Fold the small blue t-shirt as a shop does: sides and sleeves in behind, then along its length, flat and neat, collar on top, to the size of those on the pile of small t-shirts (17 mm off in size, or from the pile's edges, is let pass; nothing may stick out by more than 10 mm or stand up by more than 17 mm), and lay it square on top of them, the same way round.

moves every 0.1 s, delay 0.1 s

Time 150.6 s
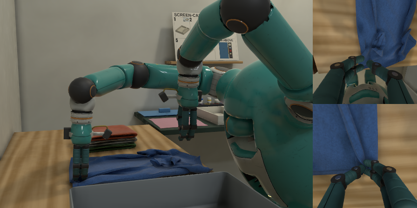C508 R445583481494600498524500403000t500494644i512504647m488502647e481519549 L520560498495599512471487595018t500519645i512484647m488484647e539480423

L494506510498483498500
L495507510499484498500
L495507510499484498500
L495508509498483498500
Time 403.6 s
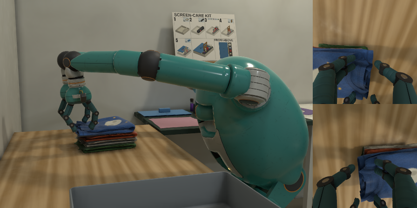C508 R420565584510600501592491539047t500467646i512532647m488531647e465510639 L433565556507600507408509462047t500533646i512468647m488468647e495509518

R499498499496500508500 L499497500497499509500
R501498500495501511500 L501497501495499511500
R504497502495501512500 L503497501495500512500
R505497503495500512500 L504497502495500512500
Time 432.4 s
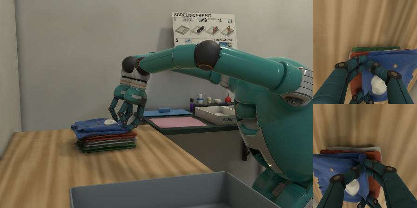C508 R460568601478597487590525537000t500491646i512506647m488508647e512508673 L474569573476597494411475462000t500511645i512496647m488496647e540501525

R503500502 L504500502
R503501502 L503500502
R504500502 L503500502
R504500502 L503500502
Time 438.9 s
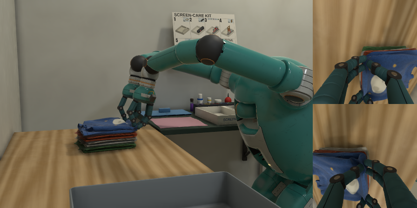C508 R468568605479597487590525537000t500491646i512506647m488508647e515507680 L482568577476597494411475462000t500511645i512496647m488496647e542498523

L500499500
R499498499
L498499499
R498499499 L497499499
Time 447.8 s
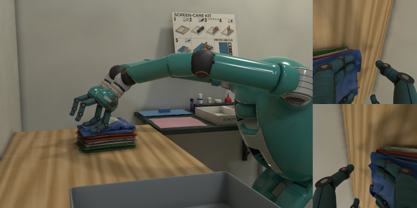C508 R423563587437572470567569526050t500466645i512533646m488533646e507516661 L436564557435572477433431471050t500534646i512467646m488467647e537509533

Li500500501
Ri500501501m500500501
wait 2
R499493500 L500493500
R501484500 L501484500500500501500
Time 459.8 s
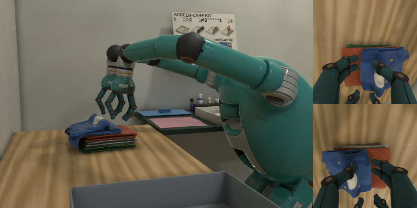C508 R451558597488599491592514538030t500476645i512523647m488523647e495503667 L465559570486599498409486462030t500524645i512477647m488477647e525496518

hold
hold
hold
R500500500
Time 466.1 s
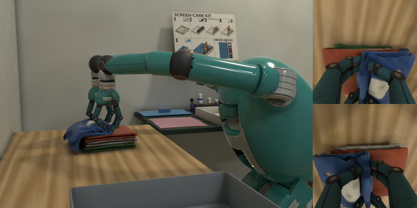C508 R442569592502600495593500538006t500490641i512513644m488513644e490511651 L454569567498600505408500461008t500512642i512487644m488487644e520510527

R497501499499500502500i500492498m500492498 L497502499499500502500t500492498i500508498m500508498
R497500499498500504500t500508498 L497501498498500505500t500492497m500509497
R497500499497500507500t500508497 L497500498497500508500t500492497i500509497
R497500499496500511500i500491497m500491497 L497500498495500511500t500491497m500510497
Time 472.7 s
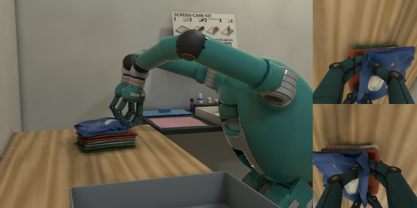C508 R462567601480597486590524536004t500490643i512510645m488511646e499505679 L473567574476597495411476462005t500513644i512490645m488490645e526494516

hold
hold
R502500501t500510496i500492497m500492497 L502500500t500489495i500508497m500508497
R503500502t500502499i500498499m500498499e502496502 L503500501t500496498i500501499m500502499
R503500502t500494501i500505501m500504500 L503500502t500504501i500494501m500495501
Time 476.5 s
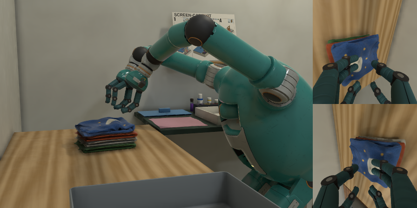C508 R454549593451578462569562539029t500476645i512523647m488523646e504503687 L463549574439579492424439478030t500524645i512477647m488477647e532483515

R490500491494494510500 L485500502497506511500
R492501493494494509500 L489501500498505511500
R494504496495496507500 L493504499499504508500
R496508498497499504500 L496508499499501504500
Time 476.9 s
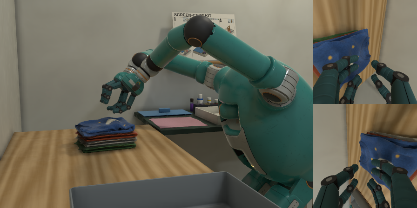C508 R449549589444567451556574538029t500476645i512523647m488523646e504507689 L457550574426567495434426487030t500524645i512477647m488477647e531485515

R497513498498500502500 L497514499500500503500
R498517499 L497517499500500503500
R498518499499500502500 L498518499500500502500e495507503
R499516499498501502500 L499516500499500502500
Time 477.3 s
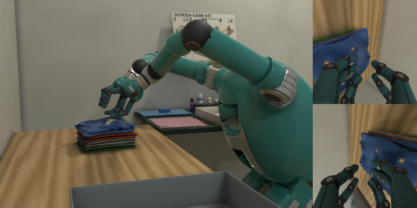C508 R448555588443564450554576536029t500476645i512523647m488523646e503510689 L455555574423564495437423487030t500524645i512477647m488477647e529488515

R500513500 L500513500
R500510501 L500511499
R500508500 L500509500
R500508500 L501508500
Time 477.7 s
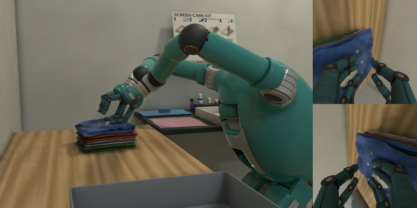C508 R448560588441563449553578535029t500476645i512523647m488523646e503513689 L455561574422563494438422488030t500524645i512477647m488477647e528491516

R500508501 L501507500
R501507501 L501507500
R501505500 L501506501
R501504500 L502505501i500499500
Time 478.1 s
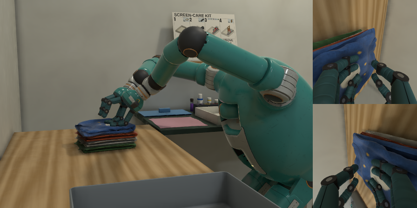C508 R448563589441563449553578535029t500476645i512522647m488523646e502514689 L456564574422563494438422488029t500524645i512478647m488478647e527492516

R501503500i500501500m500500501 Li500498500
hold
Ri500503500m500501501 Li500496501m500498500
Li500495501m500497500
hold
R500500500i500504501m500502500 L500500500i500494501m500496500
R500496500i500505501 L500496500
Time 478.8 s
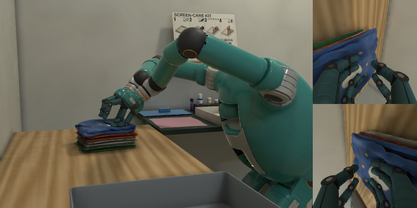C508 R448564589441563449553578535028t500476645i512521646m488522647e502514689 L456564574422563494438422488028t500524645i512479646m488479646e527492517

R500490500 L500490500i500494501m500496500
R500487500 L500487500i500495501
R501485501 L501485500e505490500
R506484503i500499500m500499500 L505484502i500501500m500501500e506488501
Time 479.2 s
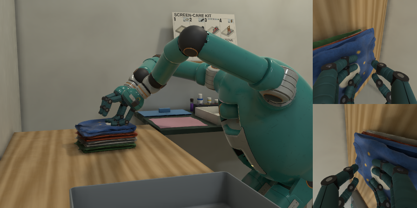C508 R449560589441563449553577535031t500476645i512525647m488524647e503512690 L456560574423563494438423488032t500524645i512474647m488475646e528490516

R511483505i500498500 L511483505i500503499e507486501
R516485507 L516484507m500502500
R519488508 L519487508i500502500
R520495508 L520496508
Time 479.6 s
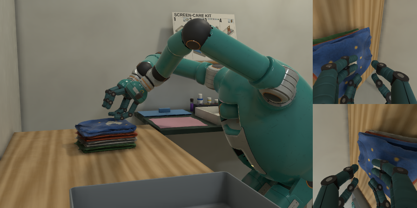C508 R454553591441563449553578535030t500476645i512524647m488523647e507509694 L461553576422563494438422488030t500524645i512476646m488476646e531484517

R518502507 L518502508
R515507507 L515507507
R511509505 L511509505
R506509502 L507510503e498502505
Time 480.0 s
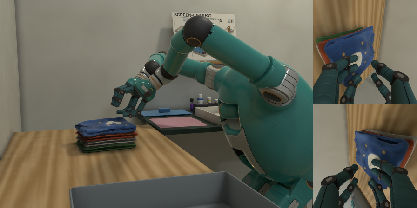C508 R461554594441563449553578535029t500476645i512523647m488523647e509509697 L469554579422563494438422488030t500524645i512477647m488477646e531484518

R502510501e500500500 L503510501e498502504
R501511500 L500511501e497504503
R501512500 L500512500
R501513500 L500513500
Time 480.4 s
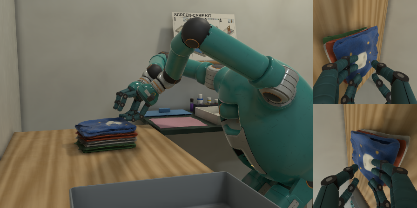C508 R462559594441563449553578535029t500476645i512523647m488523647e509510697 L470559580422563494438422488030t500524645i512477647m488477646e529486520

R500512500 L500512500
R500511500 L500511500
R500509500 L500509500
R500507500 L500507500
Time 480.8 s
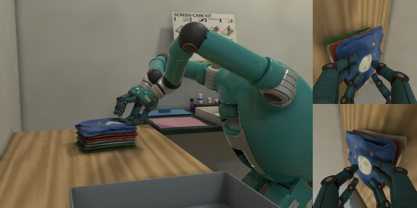C508 R462563594441563449553577535029t500476645i512523647m488523647e508512697 L470564580422563494438422488029t500524645i512478646m488477646e528489520

R500506500 L500505500
L500504499m500499501
Rm500501500
Li500497500m500498501
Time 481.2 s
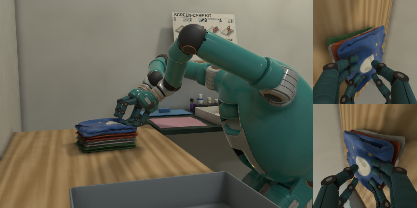C508 R463565594441563449553577535028t500476645i512521646m488522647e508513697 L470565580422563494438422488028t500524645i512479646m488478646e527490521

Ri500503501m500502500 L499501499i500496501
R499497500i500504501 L499498499i500495501
R499493500 L499493499
R499488500500500501500m500502500 L500488499i500495501m500498501e505491499
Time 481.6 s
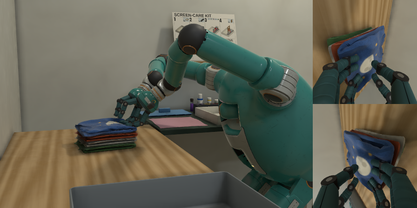C508 R463564594441563449553577535029t500476645i512523647m488523646e508512697 L470564580423563494438423488029t500524645i512477646m488477647e528489520

R499484500i500503500m500501500 L500484499e507487499
R499482503500503500500i500500499 L501482498500497500500i500499500m500500499
R497483506500506500500i500499500m500499500 L502482495501493500500i500502500m500501499
R496485509500508500500 L504485492500492500500
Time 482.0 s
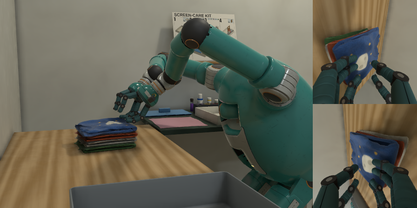C508 R462557596439563452554578533030t500476645i512524647m488524647e509509697 L470557579423563491439423485031t500524645i512475647m488477647e530484520

R496489510500509500500i500499500 L505489490500492500500
R496496511500508500500 L505496489500492500500
R496503510500508500500 L504503489500491500500
R496508508500509500500 L503508492500491500500
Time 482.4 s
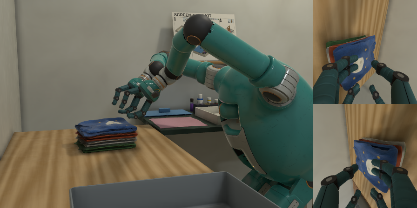C508 R460554600434563459558578526030t500476645i512523647m488523646e510508698 L473555574425563482441423477030t500524645i512477647m488477646e531483520

R497510506500508500500 L502511494500492500500
R499511503 L501512497
R500512501 L501512499
R500512500 L500512500e497504505
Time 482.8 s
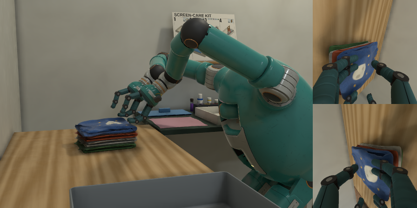C508 R459559602431563464559578522030t500476645i512523647m488523646e509510696 L473559572426563476443423473030t500524645i512477647m488477646e529486522

R500513500 L500513500
R500512500 L500511500
R500510500 L500511500500500500500
R500508500500501500500 L500508500
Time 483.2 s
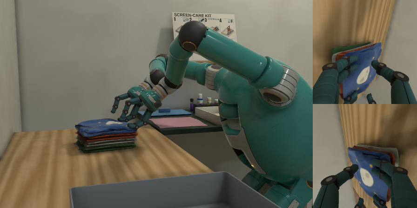C508 R459564602431563464559578522029t500476645i512523646m488523646e508513696 L473564572426563476443423473030t500524645i512477647m488477646e528488524

R500506500 L500506500
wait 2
Rm500501500 Lm500498501
Ri500503501 Li500498500m500497501
Rm500502501
Ri500504501
Lm500496501
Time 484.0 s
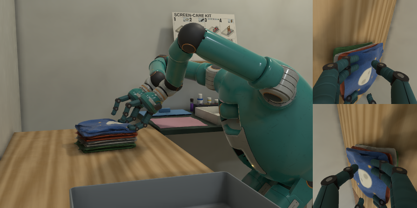C508 R459565602431563465559578521028t500476645i512521646m488522647e507513696 L473565572426563476443423473028t500524645i512478646m488478646e527489524

Rm500502500 Li500497500
R499500500i500504501 L499500500
R499491499i500505501m500503500 L499490500m500496501
R499481498 L498480501i500497501m500496501
R496479497i500503501m500501500 L496479499i500499501
R492484496i500499500m500499500e500490497 L492484497i500501500m500501500
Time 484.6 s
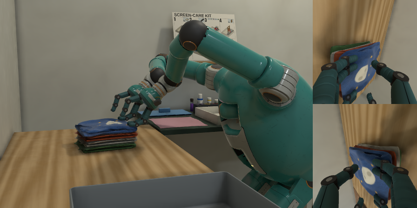C508 R459559601431563465559578521032t500476645i512526647m488524647e508511695 L472559572426563476443423473032t500524645i512475647m488475647e529486523

R488490495i500498500 L488490495e504495497
R485493494i500497499 L485494494m500502499
R485499494 L484498494
R485505494 L485505494
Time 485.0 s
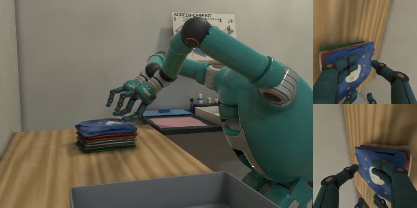C508 R453556599431563465559578521030t500476645i512523647m488523647e506509693 L467556570426563476443423473030t500524645i512476646m488477647e530485521

R487510495 L487509494
R490511496 L490511495
R495511497 L495511498
R499510499 L499511500
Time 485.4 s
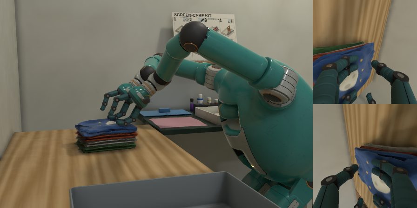C508 R449560597431563465559578521030t500476645i512523646m488523647e504511690 L462560568426563476443423473030t500524645i512477646m488477646e528489520

R501510500 L500511500
R500510500 L500510500
R500508500 L500508500
R500506500 L500506500
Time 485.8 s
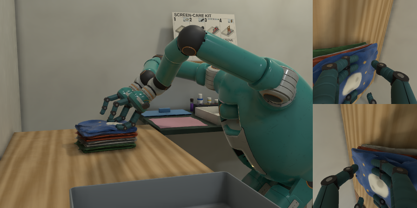C508 R449564597430563465559578521029t500476645i512522646m488523646e503513690 L462564568426563476443422473029t500524645i512478646m488478646e527491521

R500504500 L500504500m500499501
R499501500i500502501 L500501500
R499492500 L500492499i500498501e503493502
R499483500i500503501 L499482499i500497501m500497501e506487500
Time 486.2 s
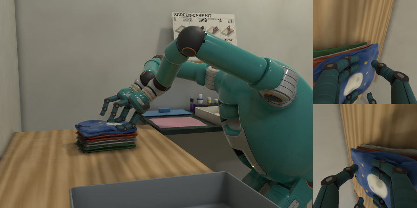C508 R449563597431563465559577521028t500476645i512522646m488522646e503513690 L462564568426563476443423473028t500524645i512478646m488478647e527490521

R496480499m500502501 L496480498i500497501
R493484497i500501500m500501500 L493484497i500499500m500499500
R489490495 L489490495
R487494494i500499500 L486493495i500501500m500501500
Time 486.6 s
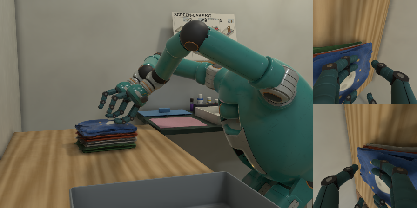C508 R446557596431563465559578521030t500476645i512524647m488523647e503510689 L460557567426563476443423473030t500524645i512476647m488476647e529487519

R486499494 L486500494
R486504494 L487505494
R488509495 L488509495
R491511497 L491510497
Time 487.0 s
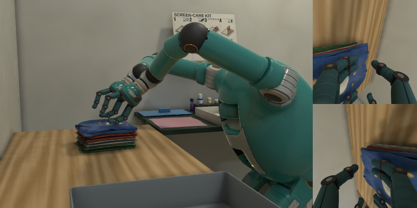C508 R440558594431563465559578521030t500476645i512523647m488523646e501511686 L454558565426563476443423473030t500524645i512477647m488477647e528490518

R495512498 L495511498
R499511499 L499511499
R500510500 L500511500e498503504
R500510500 L500511501
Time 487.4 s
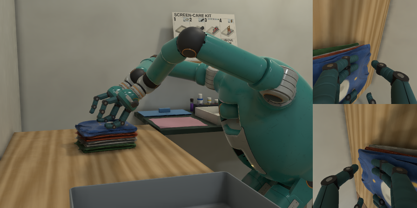C508 R439562593430563465559578521029t500476645i512522647m488523646e500514685 L453563564426563476443423473029t500524645i512477647m488478647e526492519

R500508501 L500508501
R500506500i500501500 L500506499
R500505500i500502500 L500504499m500498500
R500502500i500503500 L500502499i500498500
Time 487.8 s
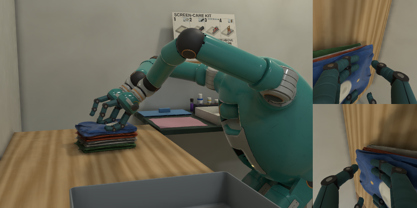C508 R439564593430563465559578521027t500476645i512520646m488522646e499515685 L453565564426563476443423473027t500524645i512479646m488479647e526493519

R500493500i500504500m500502501 L500493500i500497500m500496500
R499483500i500505501 L499483499i500496500
R496480499m500502501 L496480498m500496500
R493484497 L493483497i500499500m500499500
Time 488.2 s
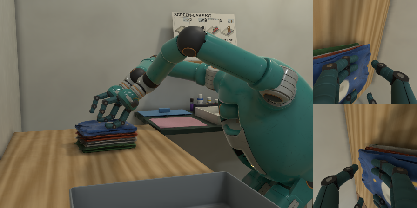C508 R439559593431563465559578521030t500476645i512524647m488523647e500513685 L452559564426563476443423473031t500524645i512476646m488476647e527490518

R489490495i500499500 L489489496i500501500m500501500
R487494494m500500499 L486494494
R486499494 L486500494
R486504494e495500490 L486505494
